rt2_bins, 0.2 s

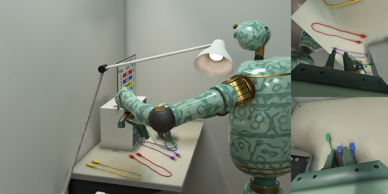R 624 -88 839, 43 -53 -74, -77 -64 1, 26. L 447 306 966, -13 -45 -89, 96 -27 -1, 25. Base. Camera -507 1544 1534, 59 -77 -24, -79 -61 0

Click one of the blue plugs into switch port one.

0 128 128 128 128 129 129 195 128 128 128 128 128 128 197 128 128 128
